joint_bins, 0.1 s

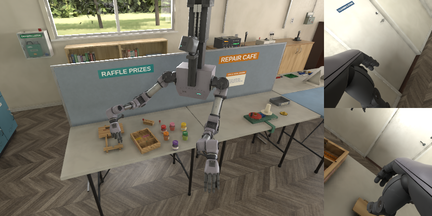R joints 20 43 87 76 -75 -45, 546 -433 853, 11 13 -99, 71 69 17, 46, tips 15 16 125, 23 77 126, 5 78 125, -11 40 66, -27 37 59. L joints 31 -2 78 -16 -48 8, 715 292 891, 41 16 -90, -90 -7 -43, 96, tips 15 12 123, 26 -105 124, 5 -106 125, -16 -106 122, -40 -102 103. Torso joints 395. Base. Camera 1428 348 1789, -78 -36 -50, -41 91 -2

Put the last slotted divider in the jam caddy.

140 125 105 127 129 114 122 128 128 128 128 128 128 128 128 128 128 128 128 128 128 128 128 128 128 128 128 128 255 128 128 128 128 128 128 128 128 128 128 128 128 128 128 128 128 128 128 128
